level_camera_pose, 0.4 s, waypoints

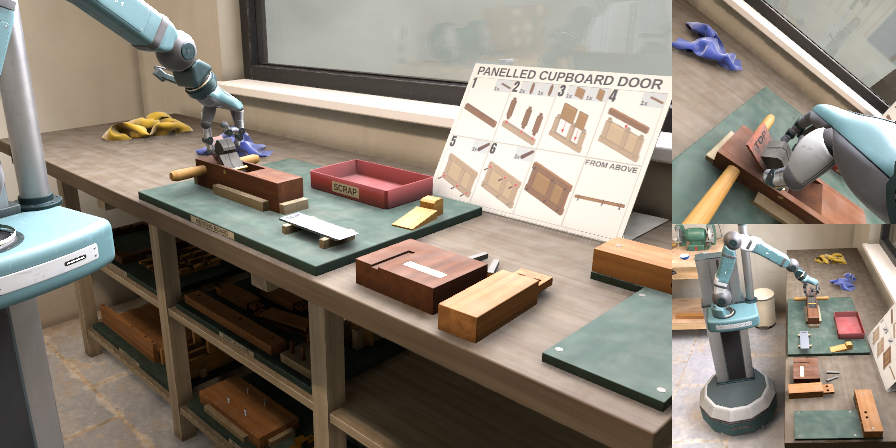R -246 294 1400, -9 99 10, 75 0 66, 31, tips 15 15 124, 15 78 125, 6 44 74. Base. Camera 410, -1 32 95, 100 3 0
R439574600491599510575500566031t500500500i500500500m500500500 B500500500

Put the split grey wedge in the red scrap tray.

R438574600491599510575500566023t500506500i500495500
